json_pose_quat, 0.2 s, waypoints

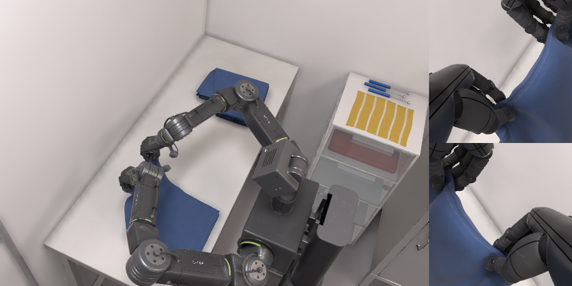R 541 -60 1011, 0 0 -100, 94 34 1, 3, tips 14 31 104, 18 47 107, 3 46 107, -11 40 103, -23 40 92. L 538 56 1007, 0 0 -100, -94 35 0, 0, tips 17 -37 104, 18 -52 106, 2 -42 107, -11 -38 102, -23 -40 92. Base. Camera 55 753 2268, 19 -61 -77, -91 -40 9
{"right": {"position": [0.541, -0.060, 1.011], "rotation": [0.001, 0.573, 0.819, 0.003], "gripper": 0.003, "thumb": [0.014, 0.031, 0.104], "index": [0.018, 0.047, 0.107], "middle": [0.003, 0.046, 0.107], "ring": [-0.011, 0.040, 0.103], "little": [-0.023, 0.040, 0.092]}, "left": {"position": [0.538, 0.056, 1.007], "rotation": [0.001, -0.572, 0.820, 0.000], "gripper": 0.000, "thumb": [0.017, -0.037, 0.104], "index": [0.018, -0.052, 0.106], "middle": [0.002, -0.042, 0.107], "ring": [-0.011, -0.038, 0.102], "little": [-0.023, -0.040, 0.092]}, "base": [0.000, 0.000, 0.000]}

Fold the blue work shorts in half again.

{"right": {"position": [0.543, -0.061, 1.009], "rotation": [0.000, 0.573, 0.819, 0.002], "gripper": 0.000, "thumb": [0.020, 0.073, 0.074], "index": [0.015, 0.017, 0.090], "middle": [0.005, 0.028, 0.097], "ring": [-0.010, 0.039, 0.102]}, "left": {"position": [0.541, 0.057, 1.006], "rotation": [0.001, -0.573, 0.820, 0.000], "thumb": [0.021, -0.076, 0.074], "index": [0.016, -0.024, 0.093], "middle": [0.005, -0.026, 0.097], "little": [-0.023, -0.041, 0.092]}, "base": [-0.017, 0.000, 0.000]}
